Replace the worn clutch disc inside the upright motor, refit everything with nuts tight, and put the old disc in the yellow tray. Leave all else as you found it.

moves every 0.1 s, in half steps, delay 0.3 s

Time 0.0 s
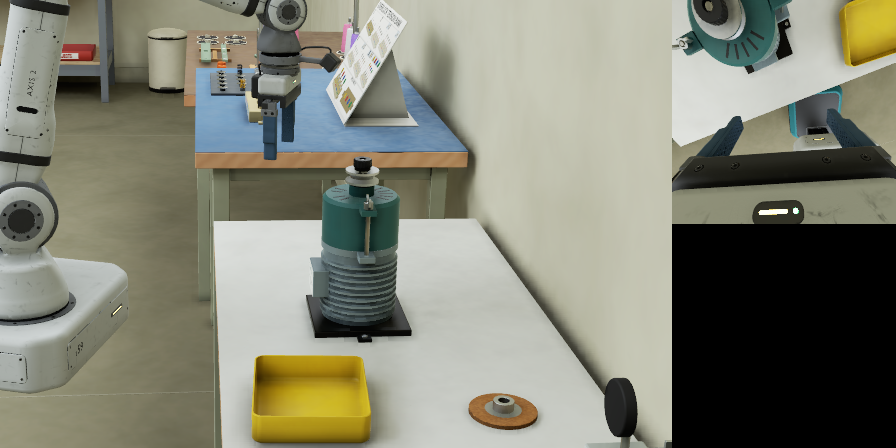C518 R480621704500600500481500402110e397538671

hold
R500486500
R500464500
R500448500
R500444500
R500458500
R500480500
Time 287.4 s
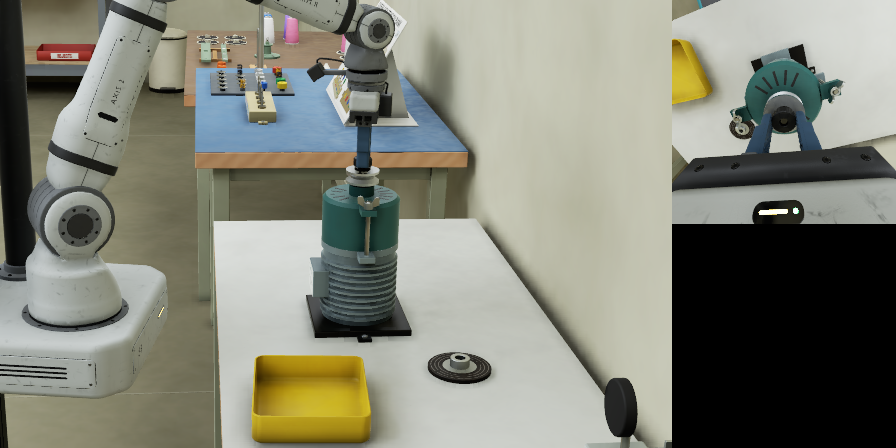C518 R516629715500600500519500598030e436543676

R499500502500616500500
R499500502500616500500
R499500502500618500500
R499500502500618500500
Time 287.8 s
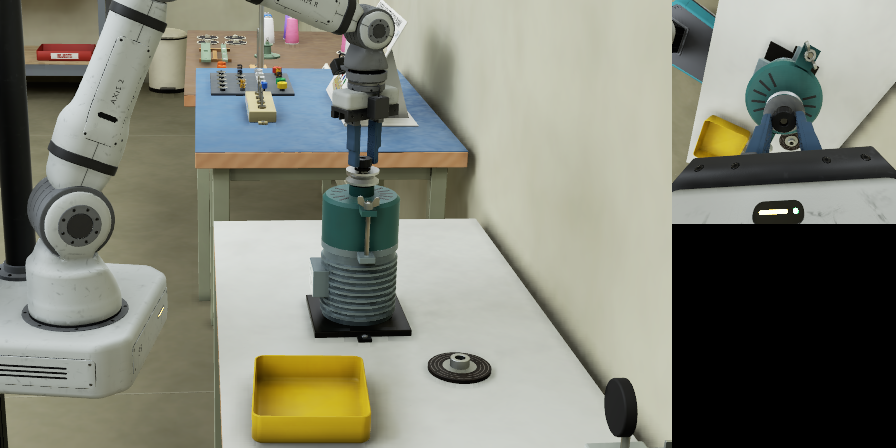C518 R516629715500600500585500552030e436543676

R501500502500616500500
R501500502500616500500
R501500502500616500500
R502500501500616500500
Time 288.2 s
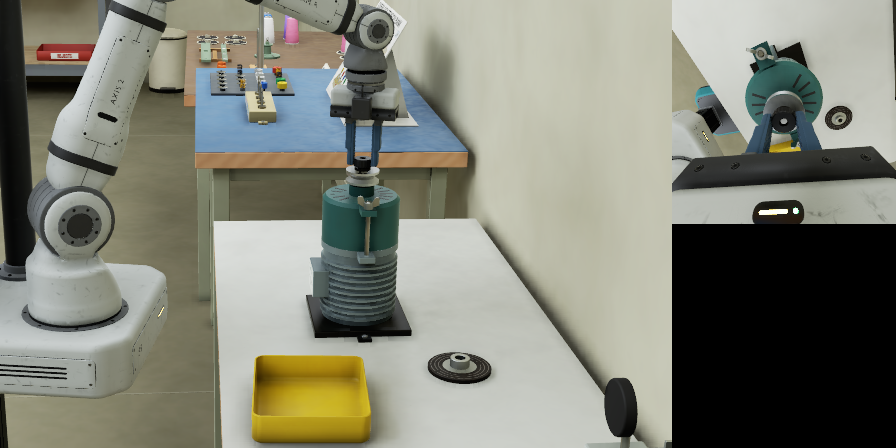C518 R515629715500600500596500472030e436543676

R502500501500616500500
R502500501500618500500
R502500501500618500500
R502500501500616500500
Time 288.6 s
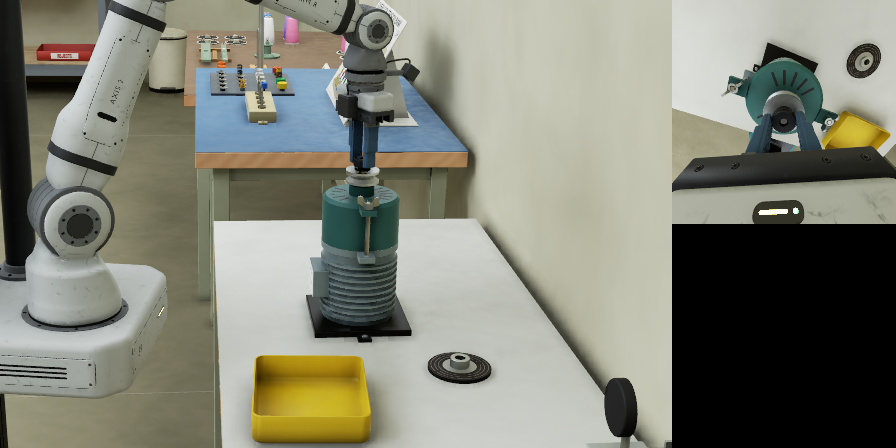C518 R515629715500600500535500406030e436543676

R502500501500616500500
R502500499500616500500
R502500499500618500500
R502500499500618500500
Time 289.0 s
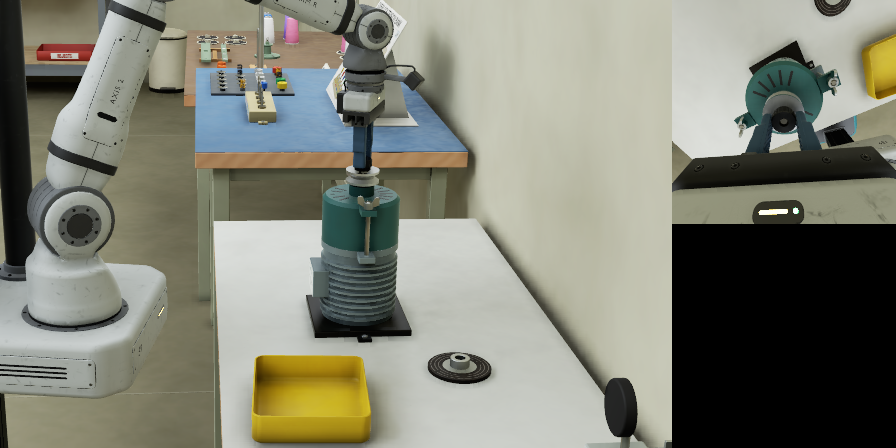C518 R515629715500600500464500407030e436543676

R502500499500616500500
R502500499500616500500
R501500498500616500500
R501500498500616500500
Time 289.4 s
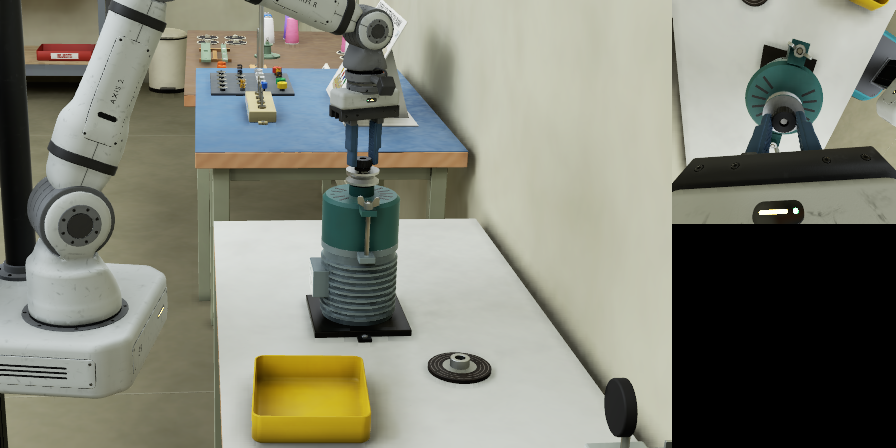C518 R515629715500600500406500465030e436543676

R501500498500616500500
R501500498500610500510
R501498498500572500500
hold
